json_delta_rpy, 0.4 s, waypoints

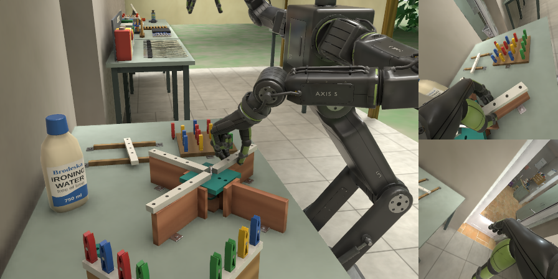R 352 -382 384, 0 0 -100, 100 0 0, 96, tips 15 -12 123, 21 106 124, 4 106 125, -13 107 122, -28 104 102. L 336 337 86, -2 -3 -100, -74 67 -1, 26, tips 15 -25 124, 24 -67 126, 6 -67 125, -10 -43 56, -22 -42 52. Base. Camera 456 1151 464, -7 -92 -38, -100 8 0

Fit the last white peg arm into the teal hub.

{"right": {"position": {"x": -0.2, "y": 0.0, "z": 0.1}, "rotation": {"roll": -0.1, "pitch": -0.1, "yaw": 0.0}, "thumb": {"thumb_x": 0.0, "thumb_y": 0.1, "thumb_z": 0.0}}, "left": {"position": {"x": 1.8, "y": -2.1, "z": 12.0}, "grip": 0.29, "thumb": {"thumb_x": 0.1, "thumb_y": 0.5, "thumb_z": 0.1}, "index": {"index_x": 0.0, "index_y": -1.5, "index_z": 0.0}, "middle": {"middle_x": 0.0, "middle_y": -0.3, "middle_z": 0.0}, "ring": {"ring_x": 0.1, "ring_y": 1.8, "ring_z": 6.6}, "little": {"little_x": 0.6, "little_y": 2.2, "little_z": 4.1}}, "base": {"forward": 0.5, "left": -0.3, "turn_left": 0.0}}
